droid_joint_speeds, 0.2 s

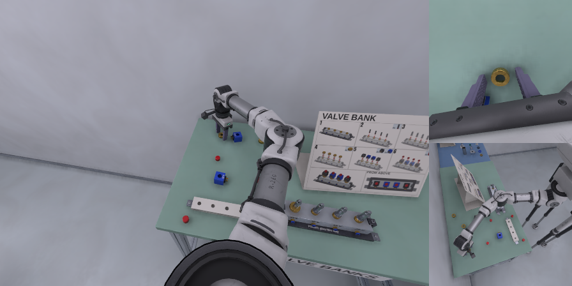R joints 22 88 -98 61 -88 83 89, 881 101 14, -2 0 -100, 76 65 -1, 54. Torso joints 672. Base. Camera 249 15 614, 68 13 -72, 19 -98 0

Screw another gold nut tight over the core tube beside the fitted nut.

[0.00, 0.00, 0.00, 0.00, 0.00, 0.00, 0.00, 0.82, 0.000, 0.000, 0.000, 0.00]
